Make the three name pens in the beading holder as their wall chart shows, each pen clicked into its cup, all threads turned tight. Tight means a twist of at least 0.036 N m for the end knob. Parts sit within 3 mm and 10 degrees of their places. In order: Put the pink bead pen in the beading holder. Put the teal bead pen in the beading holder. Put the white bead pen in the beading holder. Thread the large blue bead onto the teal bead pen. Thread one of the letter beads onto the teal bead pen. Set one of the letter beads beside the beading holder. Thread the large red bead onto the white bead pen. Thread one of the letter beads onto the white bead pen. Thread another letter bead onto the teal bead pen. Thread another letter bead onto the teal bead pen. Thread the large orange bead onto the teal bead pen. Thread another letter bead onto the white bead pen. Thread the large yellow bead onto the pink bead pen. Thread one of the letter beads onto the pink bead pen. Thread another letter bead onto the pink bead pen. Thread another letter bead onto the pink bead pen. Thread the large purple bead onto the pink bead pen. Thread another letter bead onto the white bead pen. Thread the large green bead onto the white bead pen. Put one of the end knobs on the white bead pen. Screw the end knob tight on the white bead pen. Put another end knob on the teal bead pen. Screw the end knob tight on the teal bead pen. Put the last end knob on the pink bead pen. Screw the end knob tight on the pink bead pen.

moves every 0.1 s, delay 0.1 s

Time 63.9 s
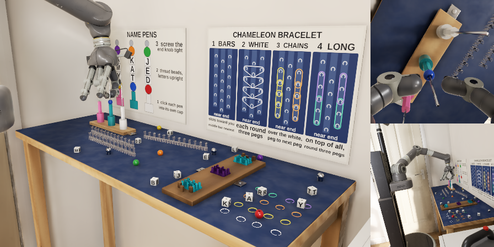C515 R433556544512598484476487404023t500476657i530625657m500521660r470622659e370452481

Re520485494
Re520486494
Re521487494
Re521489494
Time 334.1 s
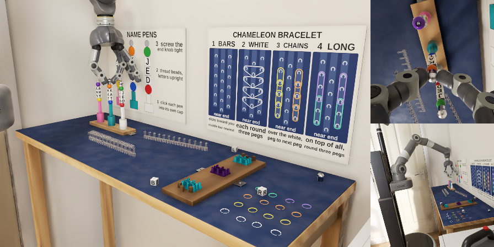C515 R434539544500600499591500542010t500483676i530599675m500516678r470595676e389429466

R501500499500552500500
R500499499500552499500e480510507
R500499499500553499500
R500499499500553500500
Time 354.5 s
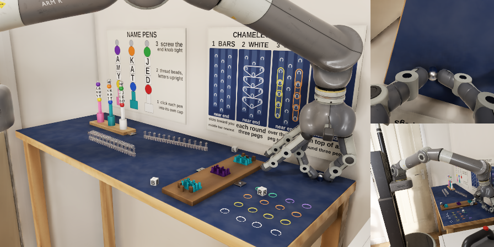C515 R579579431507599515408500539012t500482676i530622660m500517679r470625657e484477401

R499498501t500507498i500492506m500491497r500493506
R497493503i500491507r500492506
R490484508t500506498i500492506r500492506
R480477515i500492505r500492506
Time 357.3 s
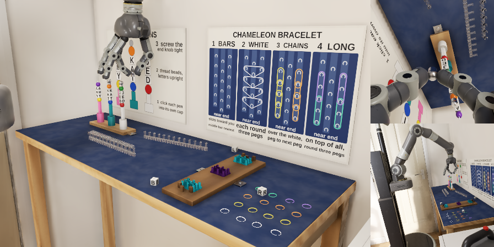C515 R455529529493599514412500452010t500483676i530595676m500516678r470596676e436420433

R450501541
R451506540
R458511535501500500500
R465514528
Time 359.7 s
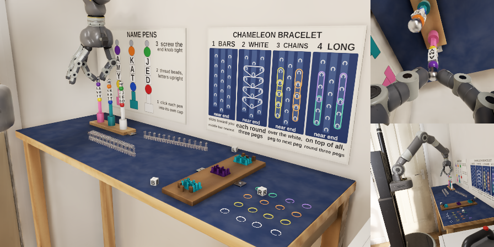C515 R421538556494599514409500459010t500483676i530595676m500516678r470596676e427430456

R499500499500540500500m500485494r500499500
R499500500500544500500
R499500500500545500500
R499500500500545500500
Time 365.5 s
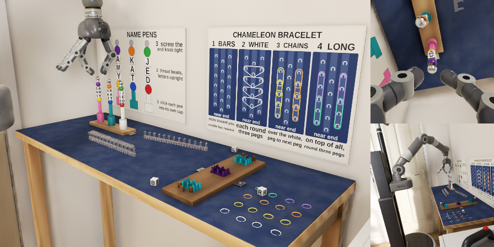C515 R421533556500600500419500442022t500476676i530625657m500521678r470623659e421432462

R500514500
R500509500
R500503500
hold
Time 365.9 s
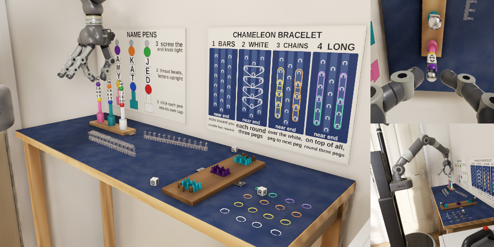C515 R421538556500600500432500427022t500476676i530625657m500521678r470623659e423434463

R500500499500500500500
Rt500502500m500498500r500502498
Rt500505500m500495500
R500501500t500505500
Rt500505500m500495500
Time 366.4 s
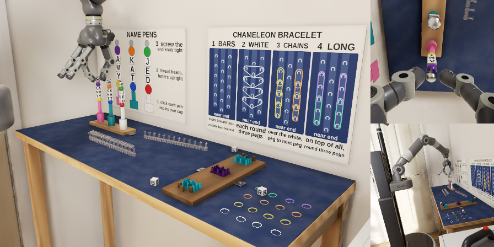C515 R421538556500600500432500427016t500479676i530625657m500518678r470622659e423434463

Rt500505500m500495500
Rt500501500m500499500
Rt500504498i500498501m500494497r500501499
R500501500499509499500t500508497i500494505m500488495r500498502
R500500500499522499500t500510496i500493506m500485494r500493505
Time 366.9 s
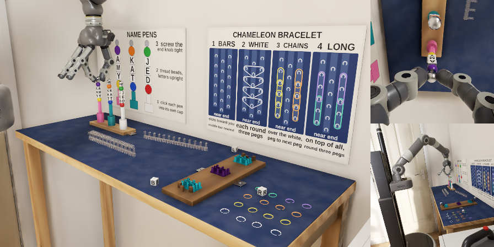C515 R421539556500600500430500428011t500481676i530623658m500516678r470621660e423435463

R499500500500535500500i500492506m500486494r500492507
R500500500501545500500t500510496i500492506m500486494r500492506
R500500500500550500500i500492506r500495503
R499499500500551500500i500492505r500496503
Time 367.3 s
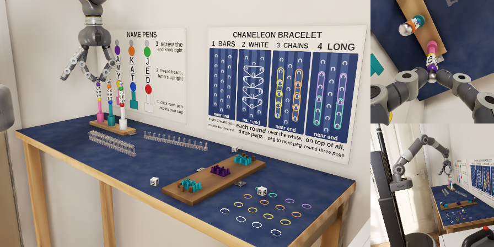C515 R421539556500600500402500479010t500482676i530614666m500515678r470611668e420434464

R500499500500551500500i500492505r500495503
R501500500500551500500i500492505r500495503
R500500501500551500500i500492505r500498501
R500499500500551500500i500492504r500497502
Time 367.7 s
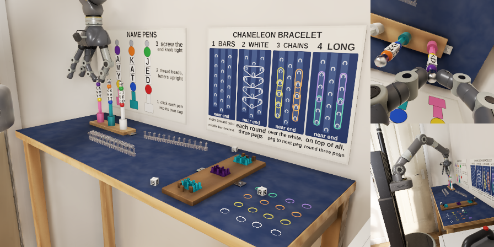C515 R421539556500600500416500555010t500482676i530604672m500515678r470605672e414432465

R501499500500551500500
R501500500500551500500
R501499500500551500500i500496501r500499500
R501499500500551500500
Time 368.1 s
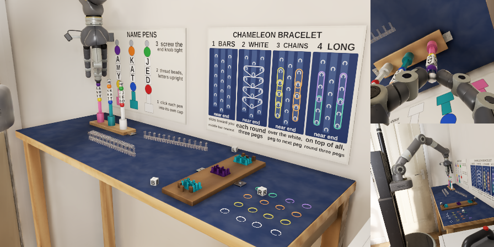C515 R421539556500600500480500598010t500482676i530597675m500515678r470603673e409431466

R501500500500551500500
R501499500500552500500r500497501
R501499499500552500500
R501500499500553500500r500495502
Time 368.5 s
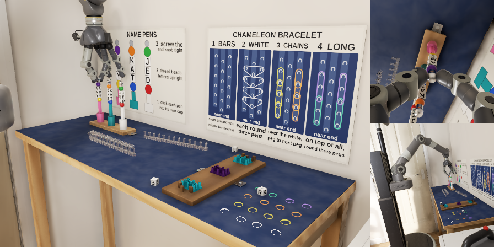C515 R421539556499600500557500582010t500482676i530594676m500515678r470601674e403431467

R501499499500554500500r500495502
R500499499500554500500
R500500499500553500500
R500499499500553500500
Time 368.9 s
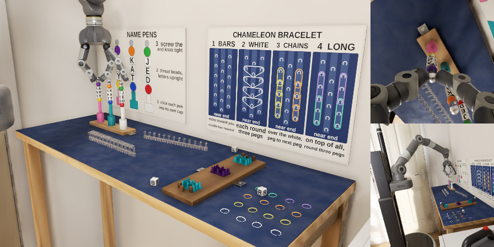C515 R421539556500600500599500513010t500482676i530594676m500515678r470596676e397431468

R500499499500554500500
R500499499500554500500
R500499499499553500500
R500499499499553500500
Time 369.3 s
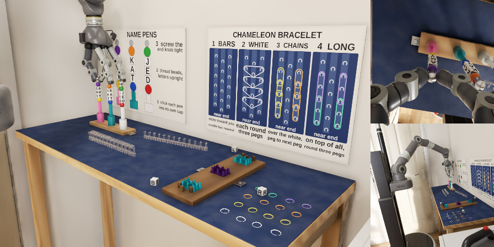C515 R421539556500600500576500436010t500482676i530594676m500515678r470596676e390432469

R500499499500553499500
R500499499500553499500
R500499499500554500500
R500499500500554500500
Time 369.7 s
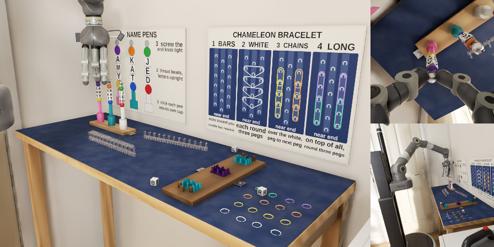C515 R421539556500600500504500400010t500482676i530594676m500515678r470596676e383435471

R499499500500551500500
R499499500500542500500
R500499499500530500500e484510505
R500499499500515500500
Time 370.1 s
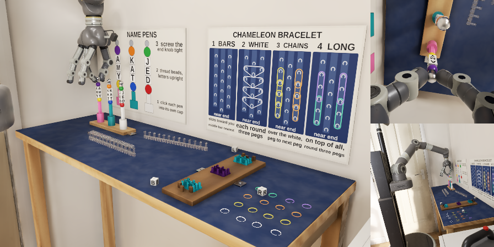C515 R421539556500600500438500421010t500482676i530594676m500515678r470596676e376439474

R499499500500504499500
hold
hold
hold
hold
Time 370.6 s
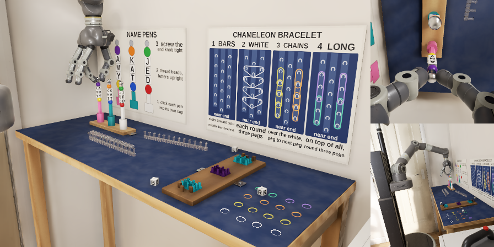C515 R421539556500600500432500427010t500482676i530594676m500515678r470596676e373441474

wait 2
Rt500507497m500490496
Rt500502499m500497499e496503502
Rt500499500m500501500
R500497499500498500500t500498500m500502500e495503501
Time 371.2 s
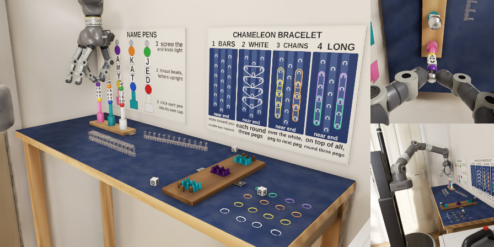C515 R421539556500600500432500427011t500481676i530594676m500516678r470596676e372441475

R500492499500488500500t500497500m500503500
R500487499500475500500t500496500m500504500
R501485499500461500500i500504498r500504498
R501488500500451500500i500514493m500503500r500515492
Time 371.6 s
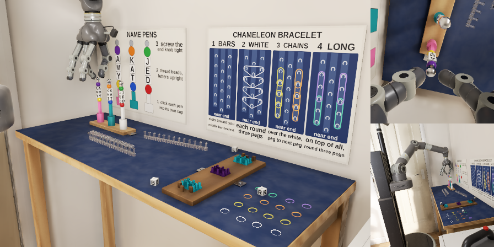C515 R421535556500600500455500411018t500478676i530594676m500519678r470596676e372440473

R501494500500446500500i500522488r500517491
R501498500500446500500i500520488r500516490
R500500500500446500500i500514490r500515489
R500500500500446500500i500510492r500512491
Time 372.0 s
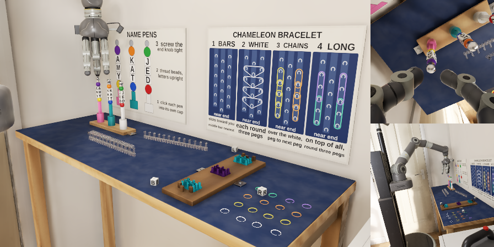C515 R421532556501600500535500406022t500476676i530616664m500521678r470614666e380434470

R497499497500447501500r500508493
R495499494500447501500i500505496r500504497
R494500492500446500500
R494500493500446500500
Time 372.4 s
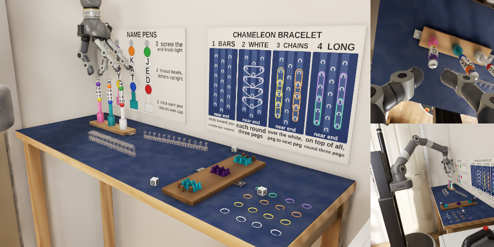C515 R420532554500600500593500463022t500476676i530624657m500521678r470624657e387430467

R496499496500447500500
R499499499500447500500
R500500500500446500500
R500500500500446500500
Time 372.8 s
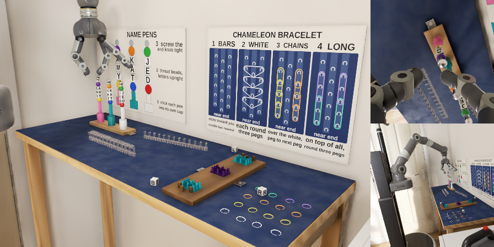C515 R418532553500600500590500544022t500476676i530625657m500521678r470625657e393427464

R500500500500448500500
R500500500499449500500
R500500501499449500500
R499500501500449501500
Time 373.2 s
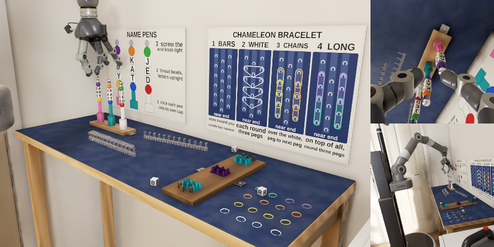C515 R418532553500600500530500596022t500476676i530625657m500521678r470624657e399427463

R502499502500449501500
R505499504500449500500
R506500506500450500500
R506500507500451500500
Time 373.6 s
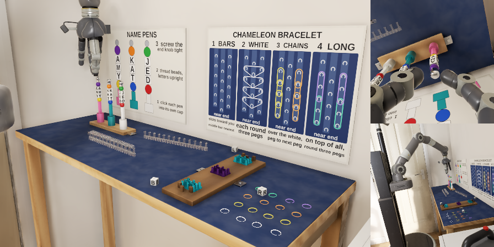C515 R419532554500600500452500588022t500476676i530625657m500521678r470624657e405428463

R505500505500451500500
R502501501500450500500
R500499500501449500500
R500499499500449500500
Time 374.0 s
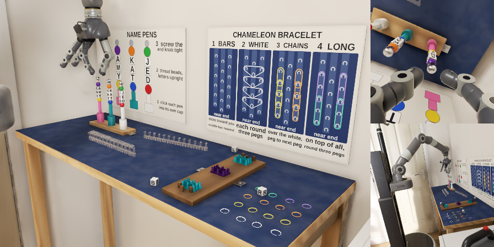C515 R421532556500600500404500530022t500476676i530625657m500521678r470624657e411430463

R501502499500452500500
R500508500500461500500
R500512500500473500500
R499513500500487500500
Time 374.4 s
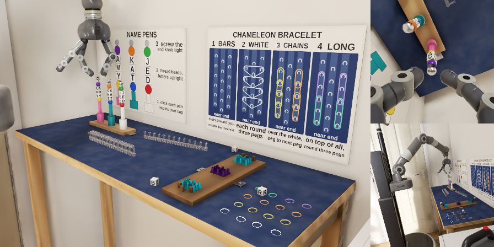C515 R421534556500600500407500464022t500476676i530625657m500521678r470624657e416431463

R500511500
R500506500
hold
hold
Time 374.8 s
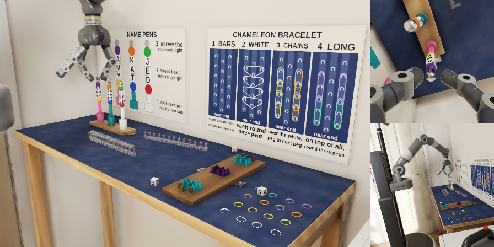C515 R421538556500600500409500458022t500476676i530625657m500521678r470624657e417433464

hold
hold
hold
R501501500
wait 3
Rt500503500m500498500
R499501500t500506500m500495500
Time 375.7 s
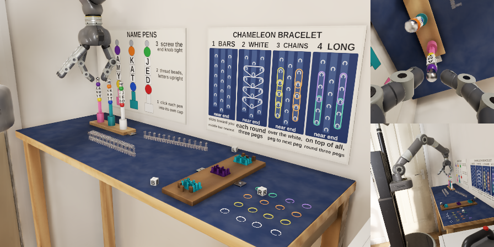C515 R421538556500600500409500459022t500476676i530625657m500521678r470624657e417433464

hold
Rt500506500m500495500
Rt500500499m500495500
R500500499501502500500m500499500
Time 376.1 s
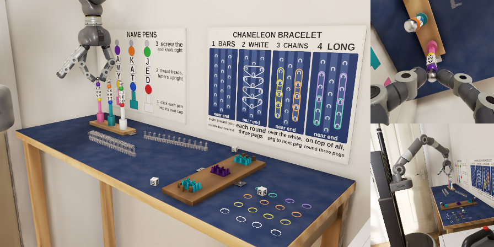C515 R421539556500600500409500459013t500481677i530625657m500517678r470624657e417433464

R500501500501513500500t500505498i500498502m500495498r500499501
R500500500500525500500t500510497i500493506m500490496r500496504
R500500500500538500500t500512496i500493506m500486494r500492506
R500500500500547500500i500492506r500492507e485497503
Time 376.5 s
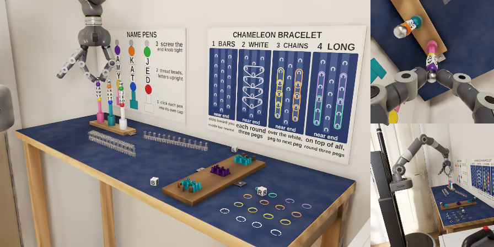C515 R421539556500600500401500485011t500482676i530621660m500515678r470622659e416432464

R500499500500551500500i500492506r500492506
R500499501500551500500i500492506r500492506
R500500500500551500500i500492505r500492506
R500500500500551500500i500492505
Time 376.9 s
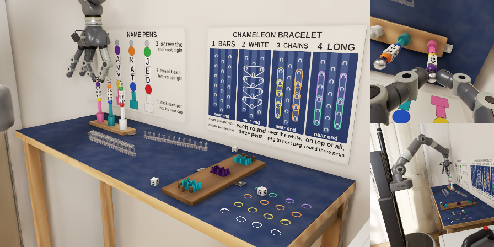C515 R421539556500600500419500559010t500482676i530612667m500515678r470609670e410431465

R500499500500551500500i500492505
R500499500500551500500i500492505
R501500500500552500500i500492504m500486494r500499500
R501500500500553500500
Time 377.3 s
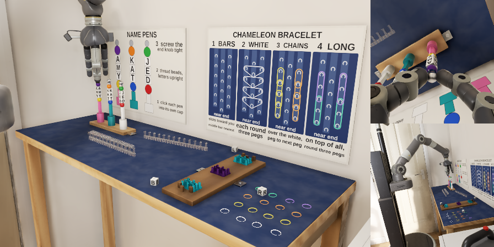C515 R421539556500600500486500599010t500482676i530602673m500515678r470609670e404431467

R501499500500554500500
R501499499500554500500i500496502r500496502
R500500499500553500500r500494504
R500500499500553500500
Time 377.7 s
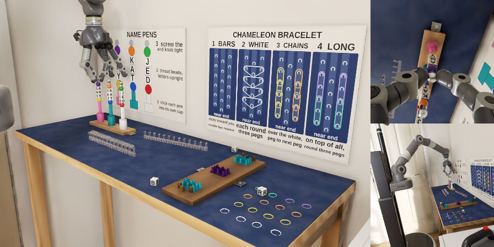C515 R421539556500600500564500577010t500482676i530597676m500515678r470605671e399431468

R501499499500554500500
R500499499500554500500r500499500
R500499499500554500500r500501499
R500499499500554500500
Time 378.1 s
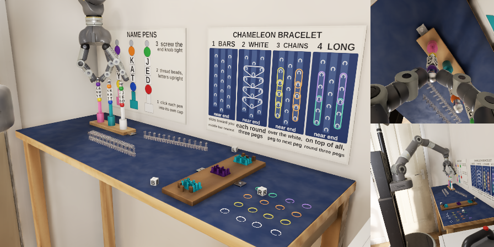C515 R421539556500600500600500504010t500482676i530595677m500515678r470601674e392432469

R500500499500553500500r500498501
R500499499500553500500e480506506
R500499499500554500500
R499500499499554500500
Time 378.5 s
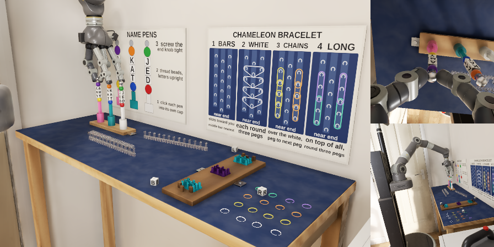C515 R421539556499600500570501429010t500482676i530595677m500515678r470600674e385434471

R500499499499554500500
R500499500500554499500
R499499499500553499500
R499499499500553500500
